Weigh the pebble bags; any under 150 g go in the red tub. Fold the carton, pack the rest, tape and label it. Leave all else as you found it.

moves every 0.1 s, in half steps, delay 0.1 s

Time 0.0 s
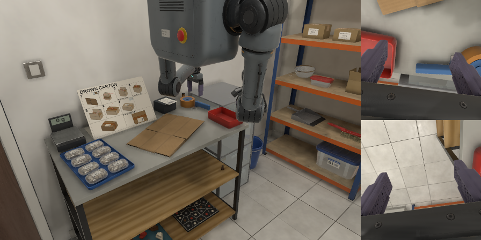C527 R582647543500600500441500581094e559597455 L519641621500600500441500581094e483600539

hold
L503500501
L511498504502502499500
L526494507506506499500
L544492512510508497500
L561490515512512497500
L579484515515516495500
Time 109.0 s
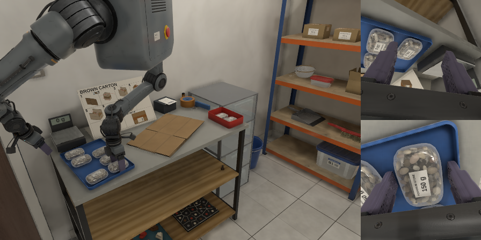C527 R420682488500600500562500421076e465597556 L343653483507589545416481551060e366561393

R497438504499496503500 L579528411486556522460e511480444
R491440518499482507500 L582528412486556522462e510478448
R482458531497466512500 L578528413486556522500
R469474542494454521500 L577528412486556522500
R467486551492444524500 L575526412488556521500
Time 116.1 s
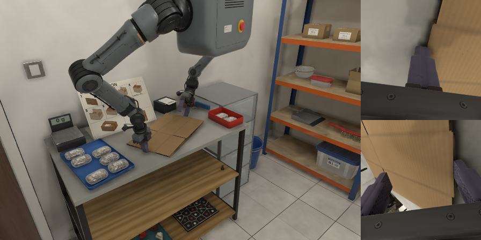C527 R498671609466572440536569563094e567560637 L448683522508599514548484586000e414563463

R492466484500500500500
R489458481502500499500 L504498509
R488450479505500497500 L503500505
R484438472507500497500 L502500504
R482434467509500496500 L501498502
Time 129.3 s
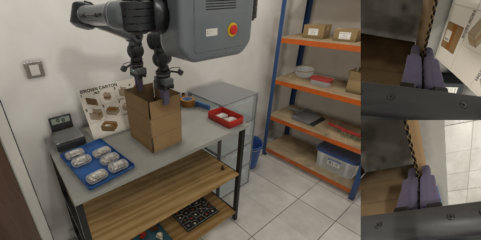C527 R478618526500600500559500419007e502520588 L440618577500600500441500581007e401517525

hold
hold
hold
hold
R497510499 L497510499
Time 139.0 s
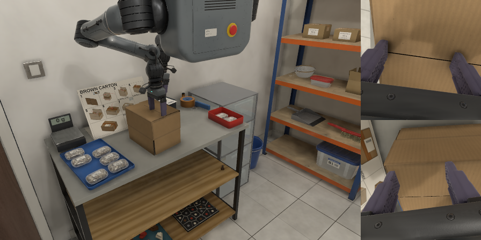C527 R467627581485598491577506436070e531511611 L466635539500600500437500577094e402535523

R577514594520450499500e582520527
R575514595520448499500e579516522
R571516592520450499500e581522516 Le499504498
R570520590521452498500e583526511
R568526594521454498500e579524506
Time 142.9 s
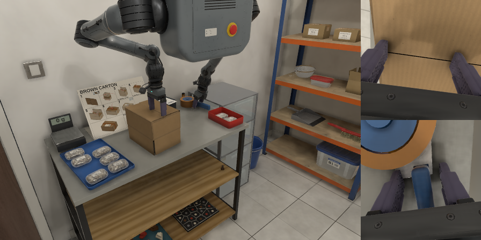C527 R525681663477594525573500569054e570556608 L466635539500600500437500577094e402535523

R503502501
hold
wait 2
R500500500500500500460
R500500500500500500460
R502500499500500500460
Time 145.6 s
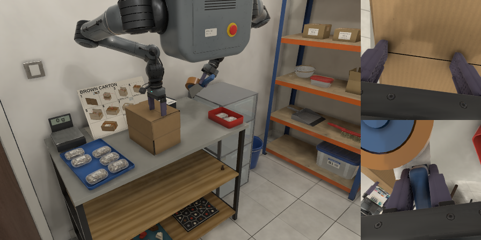C527 R529628623449574456581559505026e605531608 L466635539500600500437500577094e401535523

R403442447488524503500
R404444449488524503500
R402444450489524505500e496502502
R404444449488524503500e489502505
R404446449488524503500e478506510
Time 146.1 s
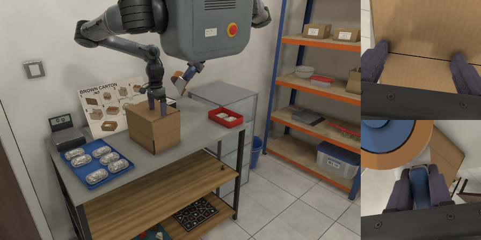C527 R501613609438568460578559479026e607531607 L466635539500600500437500577094e402535523

R403448451484522503500
R402448454481522502500
R401450457479520502500
R398452458471518501500
R393454463464516500500
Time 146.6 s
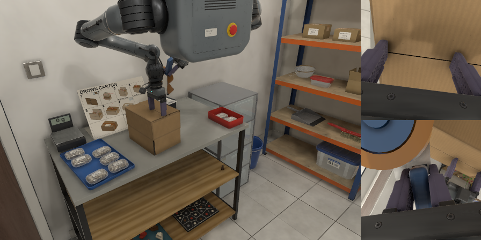C527 R474599595430561462571551452026e597535611 L466635539500600500437500577094e402535523

R390458466458514500500
R392466470455512499500e410530508
R397476475457510499500e410530502
R405494477462508499500e414538493
R415520477465506497500e417542485
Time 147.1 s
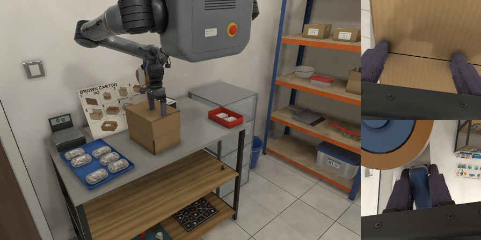C527 R444590587426543448565524428026e572543614 L466635539500600500437500577094e402535523

R425540478471504494500
R432554479477502493500
R451546486485502496500
R479524494495502498500
hold
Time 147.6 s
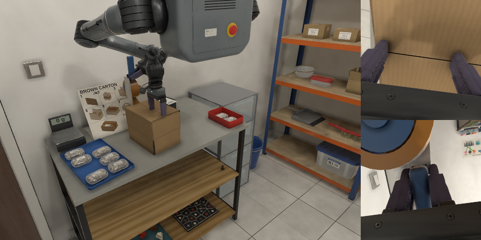C527 R426601581427533441564503423026e550554608 L466635539500600500437500577094e402535523

hold
hold
R507498492
R513498485502498499500
R515500481
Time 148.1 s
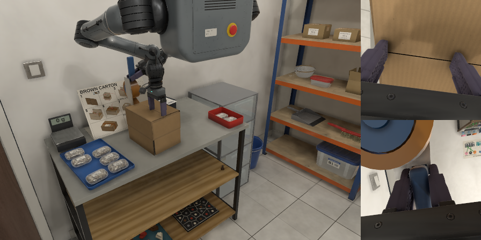C527 R427601580427534441564504423026e551554608 L466635539500600500437500577094e402535523

R515498481500498496500
R512480483
R506462490
R504452494
R504454494
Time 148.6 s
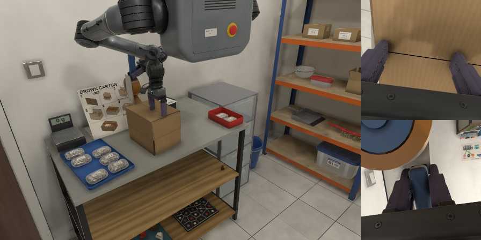C527 R429596578427536442564507424026e554553609 L467635538500600500437500578093e402535523

R507460492
R510468488
R515484481
R519496475
R515502484
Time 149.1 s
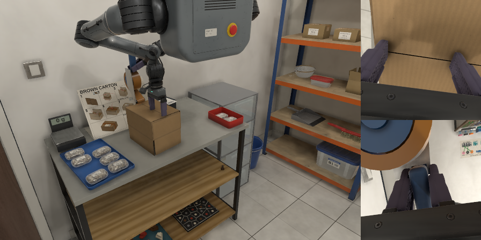C527 R431587575428536441564504424026e557550611 L467635538500600500437500578093e402535523

hold
hold
hold
L496488502
L492474497502498499500
L472478478510498488500e448478439
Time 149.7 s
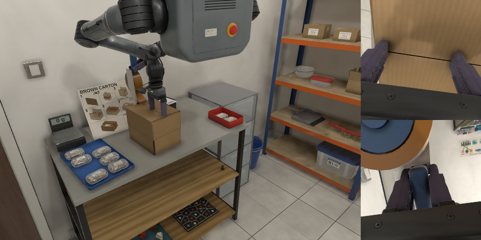C527 R432588574428536441564503424026e558551611 L467634539500600500437500578094e401535523

L453492458516500479500e407476376
R496500497 L448500452517498476500e412488345
L456506459518498478500e435500338
L474516475513500485500
R502500499 L490524489
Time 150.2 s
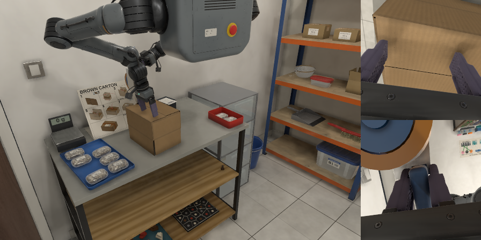C527 R432588574428536441565503424026e558551611 L456632529516598514436500577094e383531492

R510500493 L500518500
R519500480e519500502
R532500460504500503500e531504500
R544500450507500505500e544508499
R548500443508500507500
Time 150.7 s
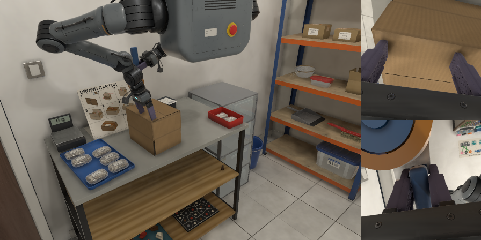C527 R436587569428536441564505424026e562551611 L455634528519597516436500577094e382532486

R548502443512500510500
R549504441514500511500
R550506442515500513500
R550506442515498513500
R550506442516498510500e537508489
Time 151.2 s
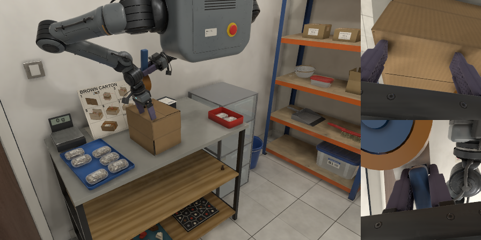C527 R449587553423535446562521425026e576555609 L455634528519597516436500577094e382532486

R547506442514500511500e534510488
R547506442515500513500
R548510443518498514500
R546516444518498514500
R546518444518500514500
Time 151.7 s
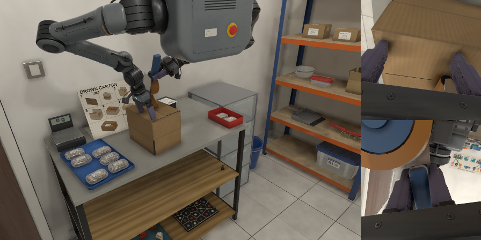C527 R463588538419533452558542430026e587559604 L455634528519597516436500577094e382532486

R548522443518500514500
R548524443518498514500
R546524444518498514500
R546522444517500512500e533522462
R546522444517500512500
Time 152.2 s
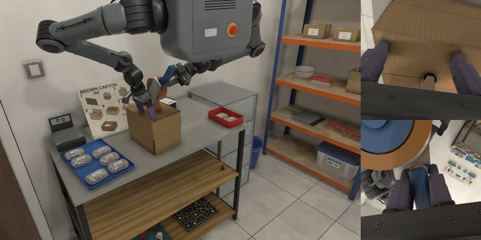C527 R475593522413527458549565441026e599567593 L455634528519597516436500577094e382532486

R546522444518500514500
R546524444518498514500
R544528448519498515500
R541532451519500517500
R540534450521500516500
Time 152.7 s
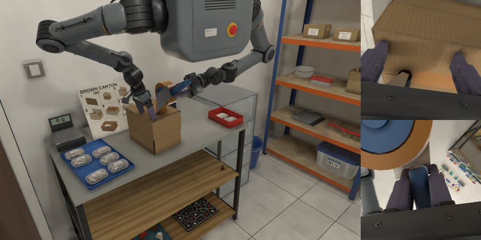C527 R488600508410521462537581455026e609573581 L455634528519597516436500577094e382532486

R540536450521500516500
R541536451521500516500
R542536453521500516500e506514471
R533534462518498514500
R521532474514498511500
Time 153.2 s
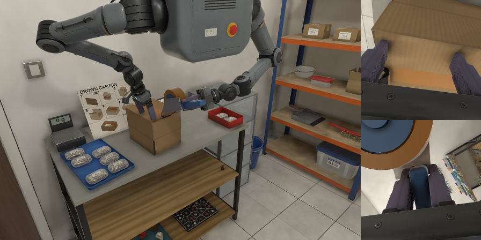C527 R499610494406512467521594475026e614577570 L455634528519597516436500577094e382532486

R514532482511500508500
R511532486511500508500
R505532493509500509500
R502534499507500505500
R496536506
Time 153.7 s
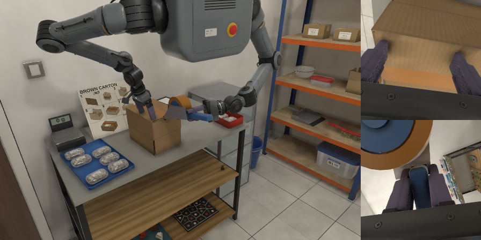C527 R504619488406506467511598485026e612581565 L455634528519597516436500577094e382532486

R492532511504500503500
R493534508504502505500
R495536507507502505500
R495534507 L501510497
R494528510503502501500
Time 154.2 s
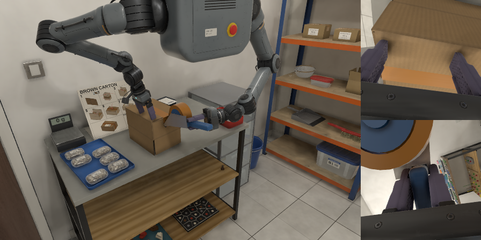C527 R504629488406506467511599487026e610584563 L455634528519597516436500576094e382532486

R483486519485502487500
R471434532465502470500
R463414547456502464500e514462556
R459414553453500463500
R453422558453500463500
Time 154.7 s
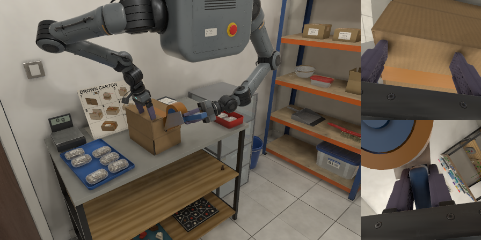C527 R499622494408518464531588464026e612579569 L455634528519597516436500576094e382532486

R448432563453500463500
R454448556460500468500
R467464543472502478500
R492480511489502492500
R518490478504502505500
